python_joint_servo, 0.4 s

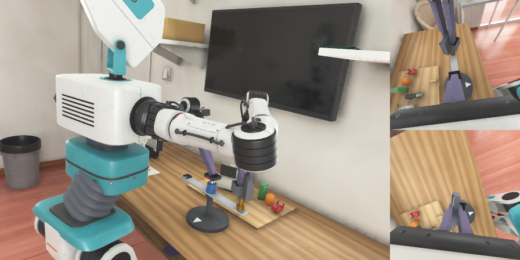R joints 77 105 -62 134 -77 98 162, 256 -409 215, 1 1 -100, -75 66 0, 15. L joints 66 -12 -70 93 -111 78 -7, 287 -268 193, -12 -58 -80, -98 22 -1, 0. Torso joints 337. Base. Camera -539 -774 600, 78 57 -26, 60 -79 9
right.servo_j([1.339, 1.834, -1.089, 2.333, -1.342, 1.706, 2.819])
right.gripper.move(0.015)
left.servo_j([1.147, -0.209, -1.220, 1.619, -1.930, 1.364, -0.129])
left.gripper.move(0.000)
torso.move(0.337)
base.move(0.000, 0.000, 0.000)

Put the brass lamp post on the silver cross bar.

right.servo_j([1.351, 1.817, -1.054, 2.316, -1.314, 1.748, 2.820])
right.gripper.move(0.000)
left.servo_j([1.133, -0.217, -1.246, 1.590, -1.940, 1.359, -0.139])
torso.move(0.336)
